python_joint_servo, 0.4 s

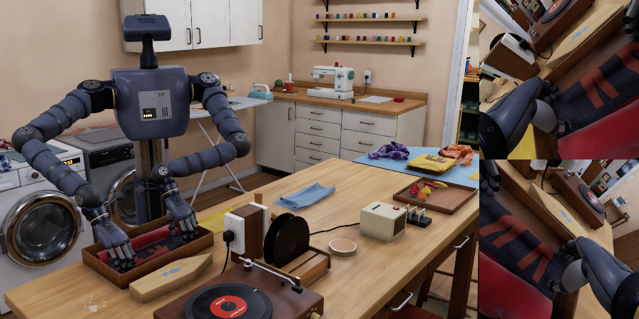R joints 67 47 -97 82 71 -28 10, 596 -227 29, 0 0 -100, 84 55 0, 59, tips 15 10 124, 21 84 125, 4 84 125, -13 85 122, -27 87 109. L joints 57 9 -93 90 21 -93 107, 498 -21 29, 0 0 -100, -93 -36 0, 62, tips 15 -9 125, 21 -85 125, 4 -85 125, -13 -86 122, -28 -88 110. Torso joints 817. Base. Camera 1865 -320 734, -89 34 -30, 36 93 -2
right.servo_j([1.173, 0.826, -1.697, 1.429, 1.231, -0.487, 0.172])
right.gripper.move(0.059)
right.move_thumb(0.015, 0.010, 0.124)
right.move_index(0.021, 0.084, 0.125)
right.move_middle(0.004, 0.084, 0.125)
right.move_ring(-0.013, 0.085, 0.122)
right.move_little(-0.027, 0.087, 0.109)
left.servo_j([0.996, 0.158, -1.630, 1.565, 0.374, -1.618, 1.863])
left.gripper.move(0.062)
left.move_thumb(0.015, -0.009, 0.125)
left.move_index(0.021, -0.085, 0.125)
left.move_middle(0.004, -0.085, 0.125)
left.move_ring(-0.013, -0.086, 0.122)
left.move_little(-0.028, -0.088, 0.110)
torso.move(0.817)
base.move(0.000, 0.000, 0.000)

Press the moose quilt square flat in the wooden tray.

right.servo_j([1.158, 0.817, -1.698, 1.410, 1.232, -0.472, 0.164])
right.gripper.move(0.060)
right.move_thumb(0.015, 0.009, 0.124)
right.move_index(0.021, 0.083, 0.125)
left.servo_j([0.984, 0.153, -1.636, 1.544, 0.362, -1.600, 1.865])
left.move_thumb(0.015, -0.008, 0.125)
left.move_ring(-0.013, -0.085, 0.122)
left.move_little(-0.028, -0.087, 0.110)
